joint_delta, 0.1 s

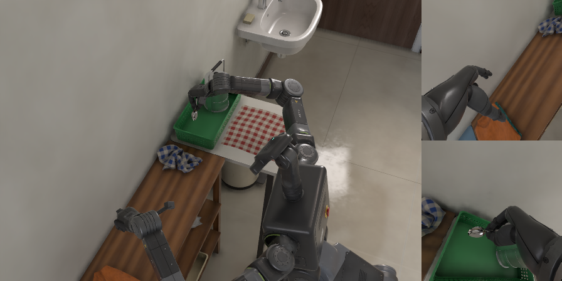R joints 116 72 -81 102 68 -81 46, 561 -417 157, 7 -2 -100, 95 -30 7, 0, tips 15 42 124, 23 50 125, 6 48 125, -10 43 56, -22 42 51. L joints 121 60 -78 99 95 -74 13, 553 247 222, 8 -4 -100, -86 50 -9, 96, tips 15 12 123, 23 -106 124, 7 -106 125, -10 -40 66, -22 -39 60. Torso joints 146. Base. Camera 34 998 1656, 21 -63 -75, -95 -31 -1

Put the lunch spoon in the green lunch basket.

R460517489501472550513500t501509497i499495498m499496498r500500500l500500500 Lt500500500i500500500m500500500r500500500l500500500 B500500500
